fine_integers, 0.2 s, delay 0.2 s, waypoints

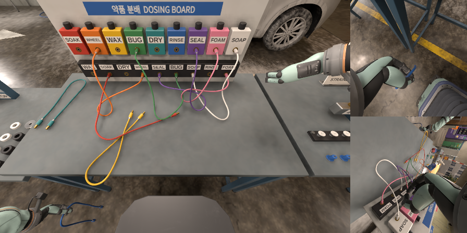R 496 -305 1076, 80 -1 -59, -18 95 -27, 0, tips 15 32 90, 16 48 92, 5 37 62. L 152 433 666, -1 -68 -73, -24 -71 67, 0, tips 13 -39 102, 18 -45 101, 4 -34 91. Base. Head 0 45. Camera 153 0 1328, 59 0 -81, 0 -100 0
49589,-30475,107591,-3571,21844,-1959,0,1474,3162,9013,1572,4773,9155,538,3657,6244,15158,43304,66623,23747,-2923,957,0,1348,-3870,10179,1777,-4503,10081,420,-3388,9081,0,0,0,4,7850

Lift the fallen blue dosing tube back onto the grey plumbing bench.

49610,-30514,107428,-3571,21844,-1960,0,1401,3131,9014,1533,4879,9193,532,3636,6254,15224,43299,66648,23736,-2928,986,0,1611,-4785,9735,1713,-3774,9734,408,-3154,8901,3,-27,-1,-27,7850
